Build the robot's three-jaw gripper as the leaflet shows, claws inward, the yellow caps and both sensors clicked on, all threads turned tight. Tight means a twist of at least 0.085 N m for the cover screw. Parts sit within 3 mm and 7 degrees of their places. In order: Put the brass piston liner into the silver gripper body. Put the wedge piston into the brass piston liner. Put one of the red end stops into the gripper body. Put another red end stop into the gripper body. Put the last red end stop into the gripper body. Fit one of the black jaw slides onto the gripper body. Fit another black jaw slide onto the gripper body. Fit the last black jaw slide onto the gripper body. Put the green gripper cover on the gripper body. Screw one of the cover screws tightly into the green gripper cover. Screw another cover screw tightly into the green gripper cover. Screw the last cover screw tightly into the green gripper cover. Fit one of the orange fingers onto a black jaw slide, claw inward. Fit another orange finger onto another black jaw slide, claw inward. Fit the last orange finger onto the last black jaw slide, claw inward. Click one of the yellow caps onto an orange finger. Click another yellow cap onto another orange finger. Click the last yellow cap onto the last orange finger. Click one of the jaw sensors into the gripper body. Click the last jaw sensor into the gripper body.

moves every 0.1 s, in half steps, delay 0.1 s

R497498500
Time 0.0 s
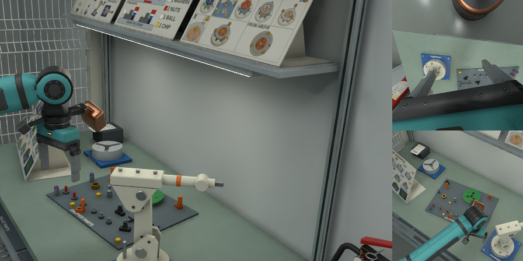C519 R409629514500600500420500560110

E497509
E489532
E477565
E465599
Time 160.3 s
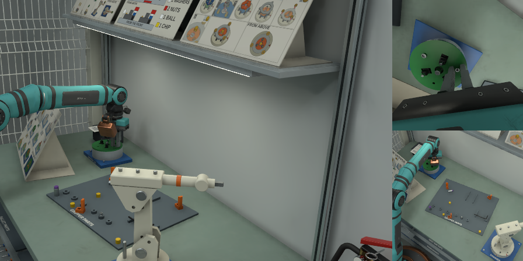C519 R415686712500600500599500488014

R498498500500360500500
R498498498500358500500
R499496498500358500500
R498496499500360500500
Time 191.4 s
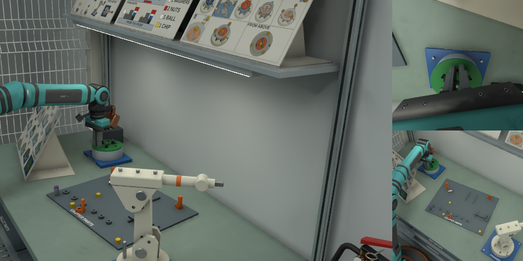C519 R396686711500600500436500577009

R498498499500640500500
R498498499500640500500
R498498500500642500500
R498498500500642500500
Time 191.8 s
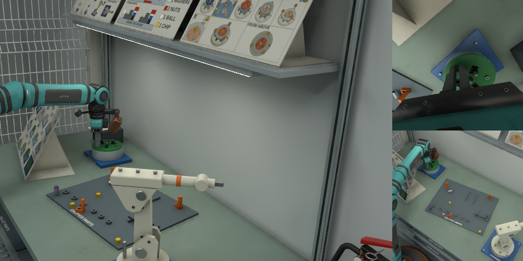C519 R396686711500600500512500599009

R498498500500642500500
R499498498500640500500
R499498498500640500500
R499496499500640500500
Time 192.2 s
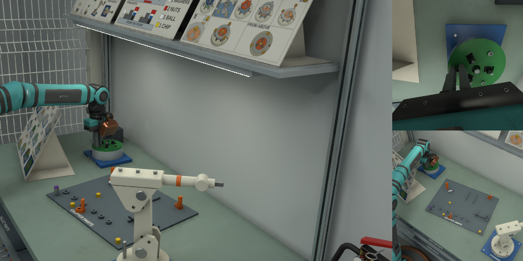C519 R396686711500600500581500559009

R498496499500642500500
R498496499500642500500
R498496500500622500500
R498496500500578500500
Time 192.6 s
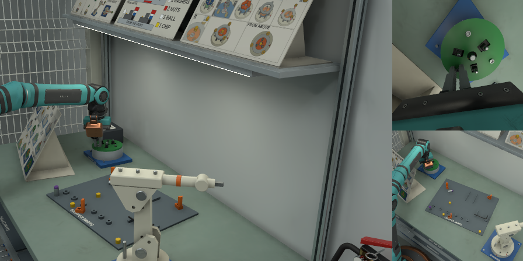C519 R396686711500600500598500482009

hold
hold
hold
hold
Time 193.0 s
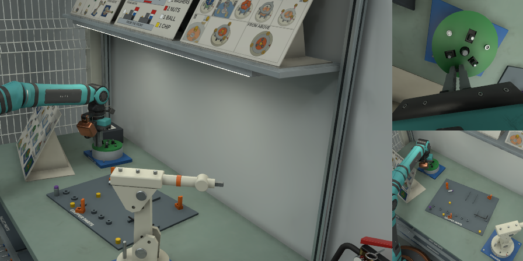C519 R396686711500600500591499459009

R499496498501454502510
R499496498501410502506
R499496498500374500500
R500498498500362500500
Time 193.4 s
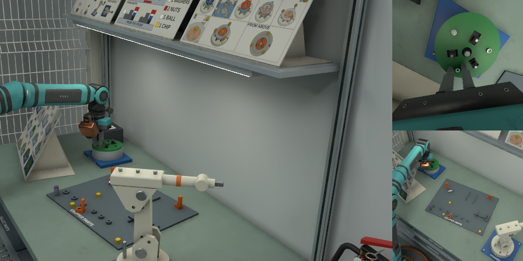C519 R396686711500600500599500487015

R498498500500358500500
R498498500500358500500
R498498499500358500500
R498498499500360500500
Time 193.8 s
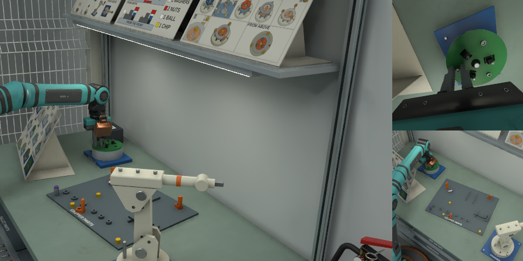C519 R396686711500600500578500563015

R499498499500360500500
R499498498503360501500
R499498498502358499500
R500496498502358500500
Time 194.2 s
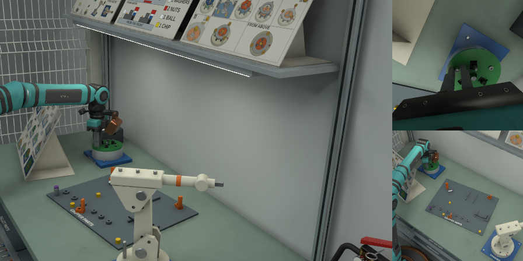C519 R396686711500600500508500600015

R498496498500358500500
R498496498500360500500
R499498497500360500500
R498498499500360500500
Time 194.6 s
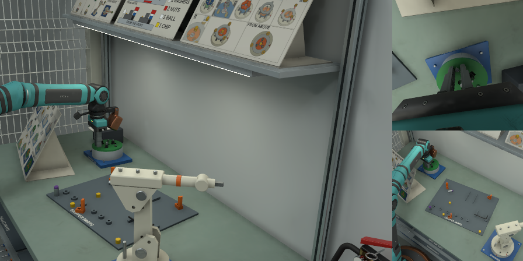C519 R396686711500600500433500574015

R499498499500358500500
R499498498501358502500
R499498498501358502500
R500498498500360500500
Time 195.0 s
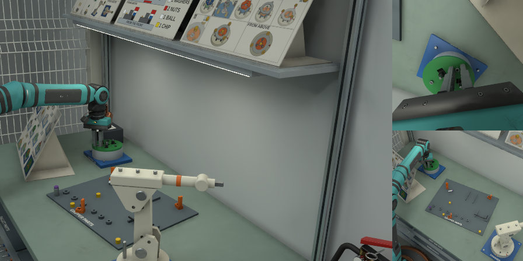C519 R396686711500600500400500502015

R500498500500360500500
R498496499500360500500
R498496499500358500500
R498496499500358500500
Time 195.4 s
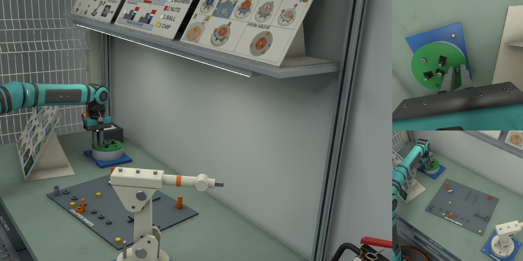C519 R396686711500600500429500429015

R499498498500358500500
R499498498500360500500
R499498498500360500500
R500498498500360500500
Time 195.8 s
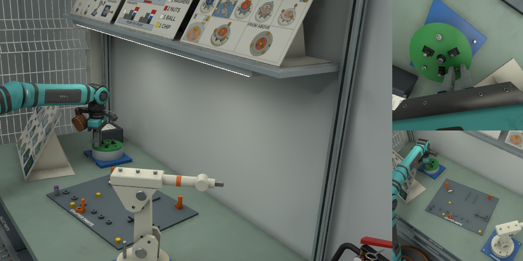C519 R396686711500600500503500400015

R498498498500380500500
R498498499500422500500
hold
hold
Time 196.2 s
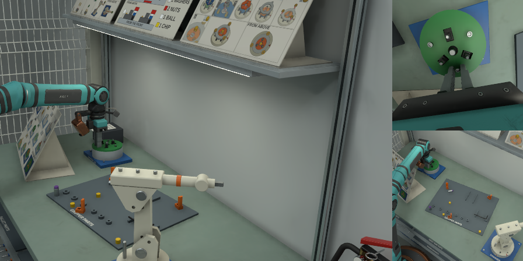C519 R396686711500600501561500420015

hold
hold
R500496497500544500485
R500496497500590500500
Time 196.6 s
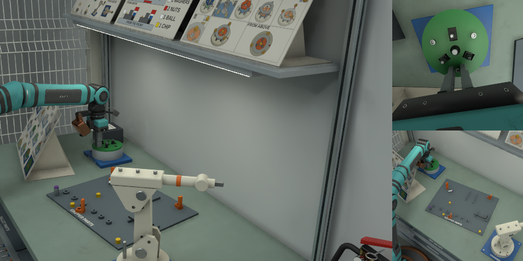C519 R396686711500600500562500421015

R500498497500626500500
R498498499500638500500
R498498499500640500500
R498498498500640500500
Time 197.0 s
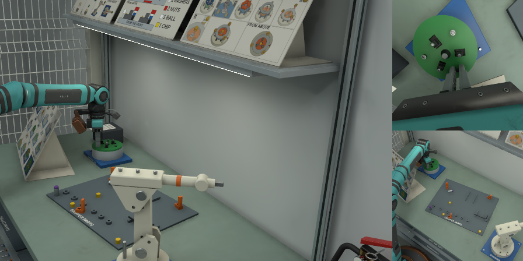C519 R396686711500600500498500400009

R498496498500640500500
R499496498500642500500
R499496498500642500500
R499496499501642499500
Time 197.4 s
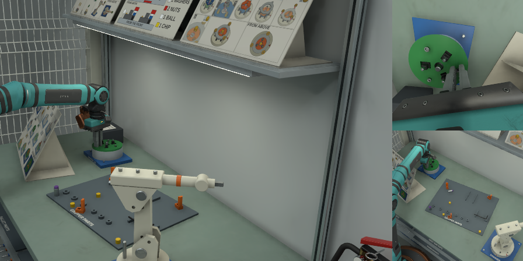C519 R396686711500600499426500432009

R498496499501640498500
R498496499501640498500
R498496500500640500500
R500496500500642500500
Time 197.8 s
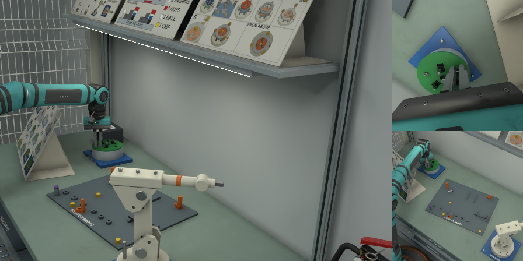C519 R396686711500600500400500507009

R500496500500642500500
R500496500501642497500
R500496500501640497500
R500496500500640497500
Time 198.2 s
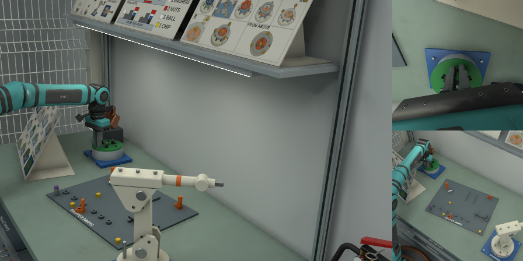C519 R396686711500600500437500577009

R498496499500640500500
R500496500500642500500
R500496500500642500500
R500496498500642500500
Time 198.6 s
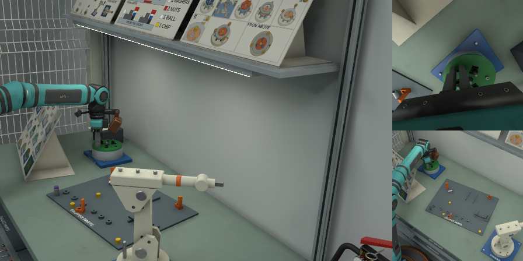C519 R396686711500600500512500599009

R500496498500640500500
R499496498500640500500
R499496498500642500500
R499496499500642500500
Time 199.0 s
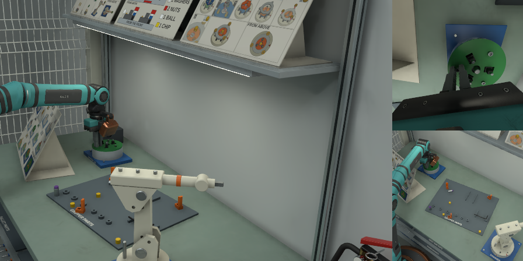C519 R396686711500600500580500559009

R498496499500642500500
R498496499500640500500
R500496498500620500500
R500496498500578500500
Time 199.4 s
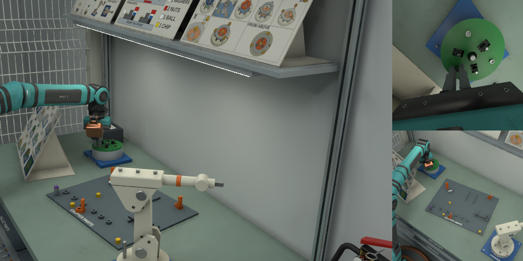C519 R396686711500600500598500482009

hold
hold
hold
hold
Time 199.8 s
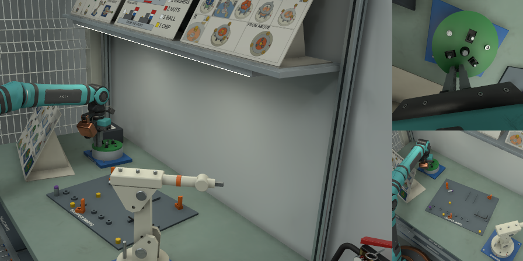C519 R396686711500600500591500459009

R499496498500456500510
R499494498500410500506
R499494498500374500500
R498498498500362500500
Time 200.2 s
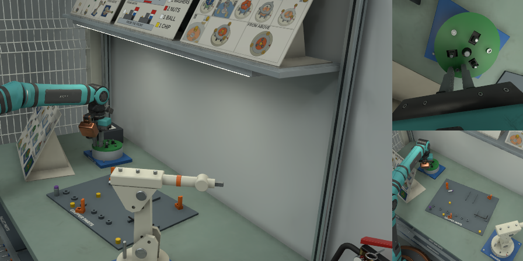C519 R396686711500600500599500487015

R498498500500360500500
R498498500500358500500
R498498499500358500500
R499498497500358500500
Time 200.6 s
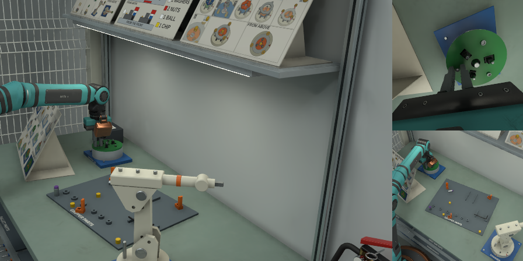C519 R396686711499600500578500563015

R499498499501360499500
R499498498502360499500
R499498498502360499500
R500498498500358500500
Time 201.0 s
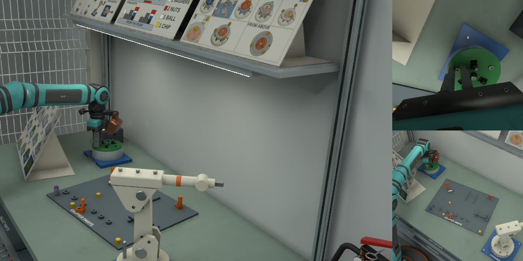C519 R396686711500600500508500600015

R500496498500358500500
R498496500500358500500
R498496499500360500500
R498498499500360500500
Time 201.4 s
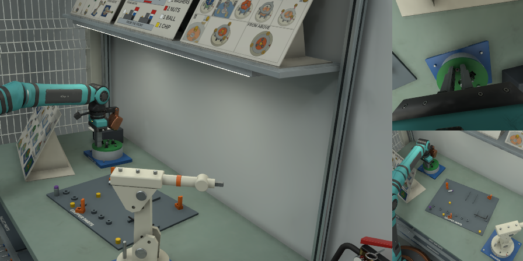C519 R396686711500600500433500574015

R499498499500360500500
R499498498503358501500
R499498498503358501500
R500498498500358500500
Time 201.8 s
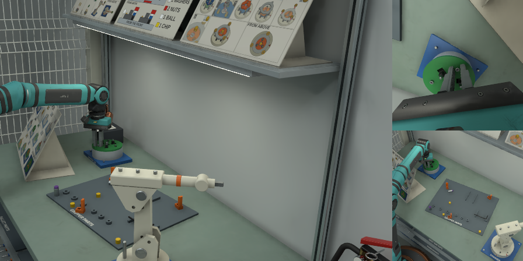C519 R396686711500600500400500503015

R498498498500360500500
R498498499500360500500
R498496499500360500500
R498496499500358500500
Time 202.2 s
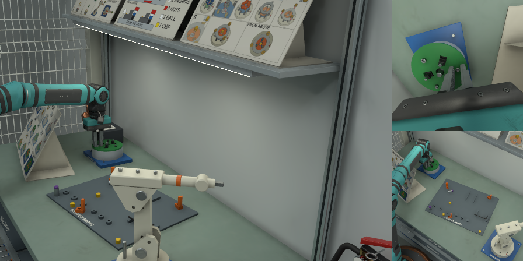C519 R396686711500600500429500429015

R499496498500358500500
R499498498500360500500
R499498498500360500500
R500498498500360500500
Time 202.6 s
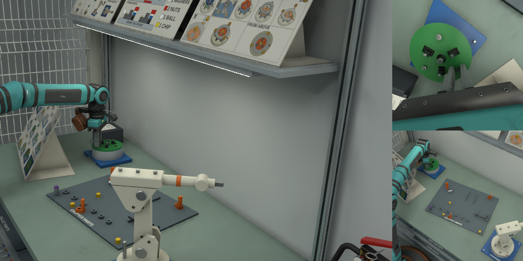C519 R396686711500600500503500400015

R498498498500378500500
R498498499500422500500
R498498499
hold
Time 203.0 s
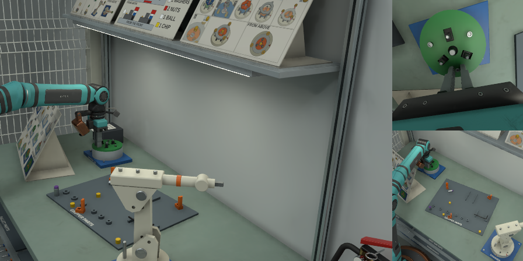C519 R396686711500600501561501421015

R500496497498498499500
hold
hold
R498498499500544500485
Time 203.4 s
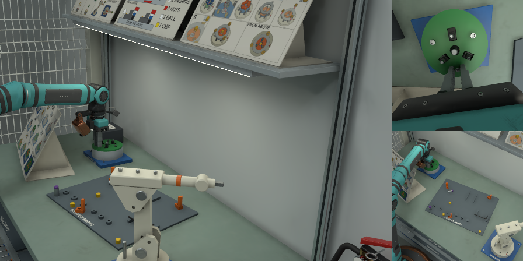C519 R396686711500600500563500422015

R498498499500590500500
R498498499500626500500
R498498499500638500500
R498498499500640500500
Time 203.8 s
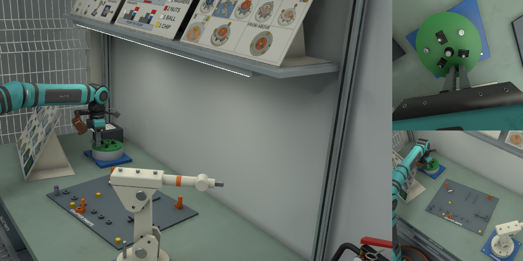C519 R396686711500600500519500402009

R498498500500642500500
R500498498502642500500
R499498498502642499500
R499498498502640499500
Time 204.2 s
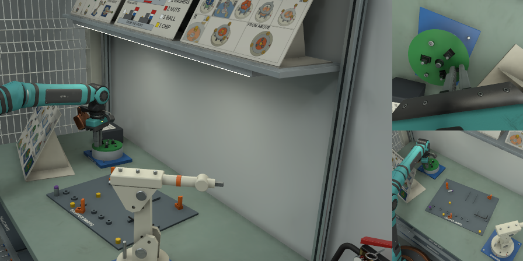C519 R396686711500600500441499419009

R499498499501640499500
R498498499501640498500
R498498499500642500500
R500498500500642500500
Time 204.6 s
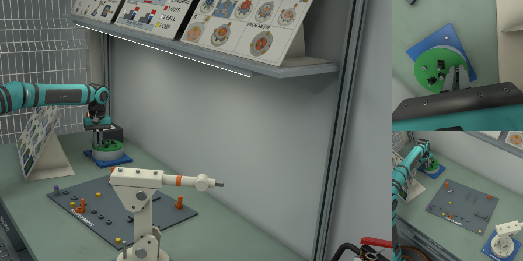C519 R396686711500600500401500487009

R500498500500642500500
R500498498500640498500
R499498498499640498500
R499498498499640498500
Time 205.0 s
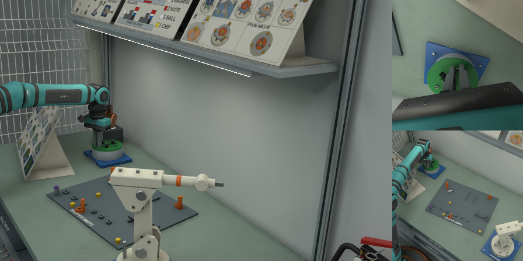C519 R396686711500600500422500563009

R499498499500642500500
R498498499500642500500
R498498499500642500500
R500496500498640500500
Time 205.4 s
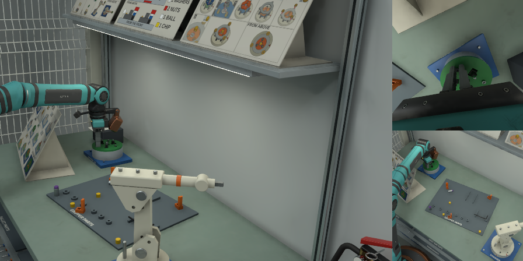C519 R396686711500600500492500600009

R500496498498640500500
R500496498500640500500
R499496498500642500500
R499496498500642500500
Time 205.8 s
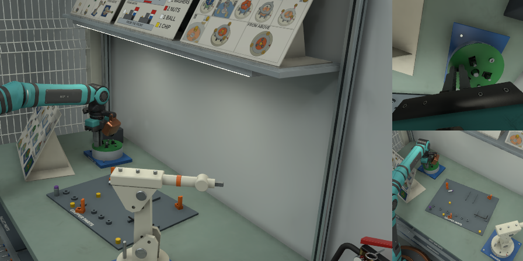C519 R396686711500600500567500574009

R499496499500642500500
R498496499500640500500
R498496499500640500500
R500496498500620500500
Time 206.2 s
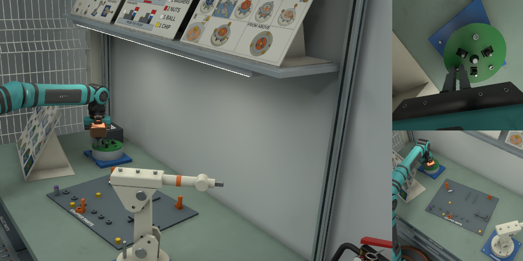C519 R396686711500600500600500502009

R500496498500578500500
hold
R499496498500512500500
hold
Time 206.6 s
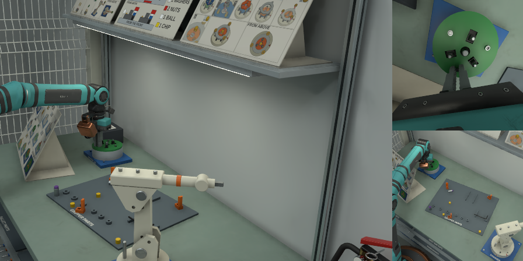C519 R396686711500600500591500460009

hold
R499496498500454500510
R499496498500406500506
R499496498500370500500
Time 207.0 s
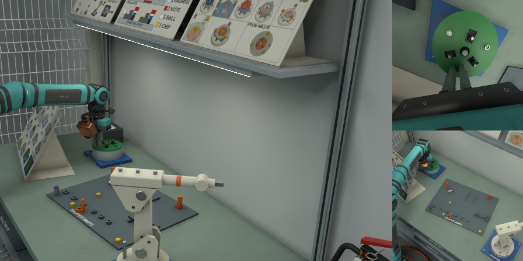C519 R396686711500600500595500470019

R498498500500358500500
R498498500500356500500
R498498500500356500500
R499498497500356500500
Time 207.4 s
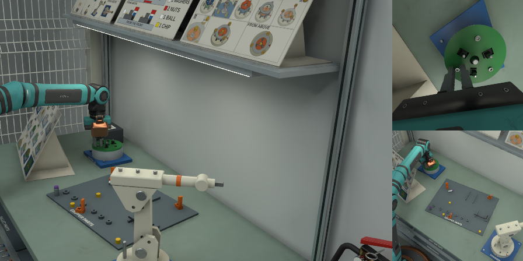C519 R396686711500600500588500548015

R499498497500356500500
R499498499500356500500
R499498498502354499500
R497498499502354499500
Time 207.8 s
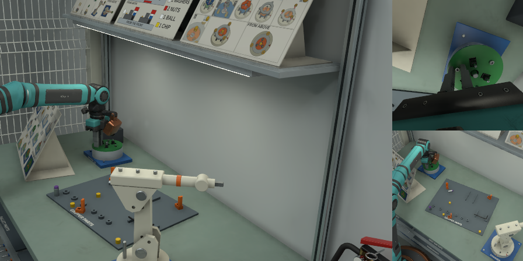C519 R396686711500600500524501597015

R498496498502354500500
R498496498500356500500
R501498498500356500500
R499498497500356500500
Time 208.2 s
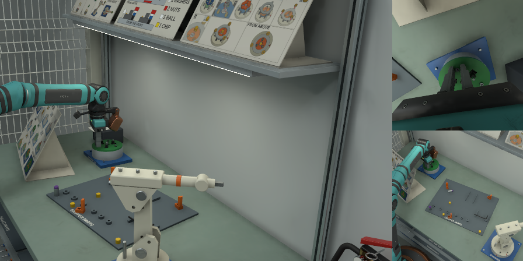C519 R396686711500600500444500583015

R498498499500356500500
R499496498500356500500
R499498498500354500500
R500498498500354502500
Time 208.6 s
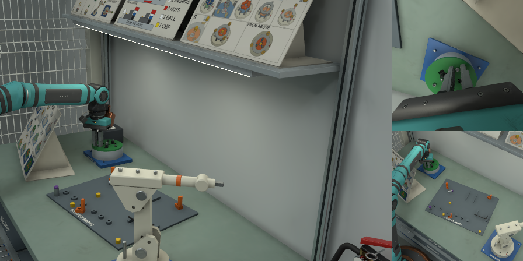C519 R396686711500600499401500514015

R500498498500356502500
R498496500500356500500
R498498499500356500500
R498498499500354500500
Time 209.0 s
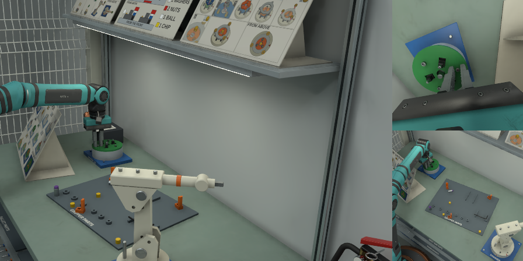C519 R396686711500600500423500436015

R499498499500362500500
R499498498501402502500
R499496498500446500500
hold
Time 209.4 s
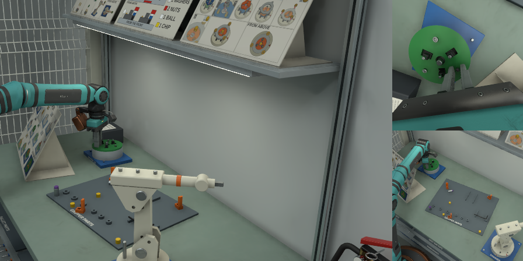C519 R396686711500600500483500401015

R500498500500496500500
hold
hold
R498498498500546500485
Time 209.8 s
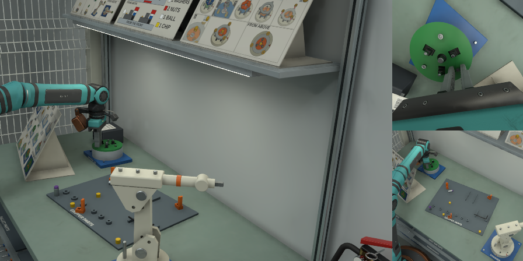C519 R396686711500600500487500401015

R498496498500592500500
R498496498500630500500
R497496499500642500500
R499496498500644500500
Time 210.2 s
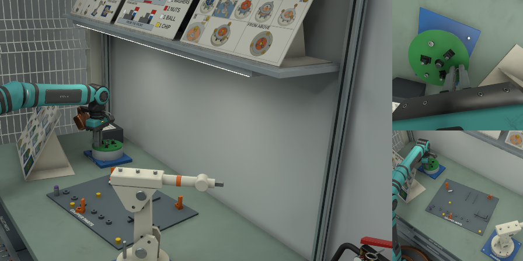C519 R396686711500600500441500419009

R499496499500644500500
R498496499501644498500
R498496499501646498500
R500496500500646498500
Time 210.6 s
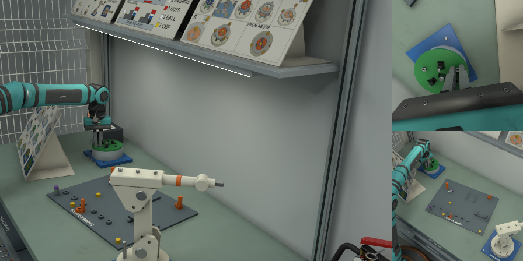C519 R396686710500600500401500489009

R500496500500646500500
R500496500500644500500
R500496500499644498500
R500496500500644497500
